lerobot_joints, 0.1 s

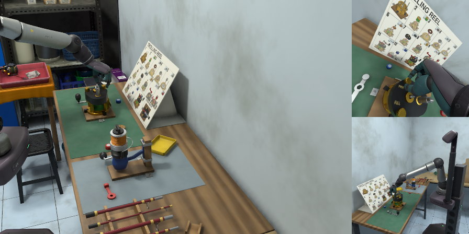R joints -95 37 -48 88 -2 40 52, 396 462 129, 0 0 -100, 99 15 0, 6, tips 15 32 125, 16 62 126, 6 44 70, -10 41 63, -21 40 57. Torso joints 575. Base. Camera 639 -1053 794, 5 88 -48, 100 -5 3
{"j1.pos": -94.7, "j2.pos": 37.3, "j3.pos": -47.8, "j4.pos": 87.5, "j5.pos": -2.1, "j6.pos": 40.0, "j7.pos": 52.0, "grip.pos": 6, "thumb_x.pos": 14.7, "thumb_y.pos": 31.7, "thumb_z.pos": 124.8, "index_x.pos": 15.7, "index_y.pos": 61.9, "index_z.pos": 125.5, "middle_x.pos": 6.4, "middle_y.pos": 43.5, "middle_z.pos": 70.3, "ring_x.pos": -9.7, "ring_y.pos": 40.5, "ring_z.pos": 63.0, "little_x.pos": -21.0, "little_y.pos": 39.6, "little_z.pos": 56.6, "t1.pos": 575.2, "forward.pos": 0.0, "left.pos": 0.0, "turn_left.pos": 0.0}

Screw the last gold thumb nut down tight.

{"j1.pos": -94.7, "j2.pos": 37.3, "j3.pos": -47.7, "j4.pos": 87.5, "j5.pos": -2.1, "j6.pos": 40.0, "j7.pos": 52.1, "grip.pos": 12, "thumb_x.pos": 17.1, "thumb_y.pos": 27.8, "thumb_z.pos": 124.8, "index_x.pos": 14.8, "index_y.pos": 65.8, "index_z.pos": 125.5, "middle_x.pos": 6.3, "middle_y.pos": 43.5, "middle_z.pos": 69.9, "ring_x.pos": -9.8, "ring_y.pos": 40.7, "ring_z.pos": 63.1, "little_x.pos": -20.6, "little_y.pos": 39.6, "little_z.pos": 56.6, "t1.pos": 575.2, "forward.pos": 0.0, "left.pos": 0.0, "turn_left.pos": 0.0}
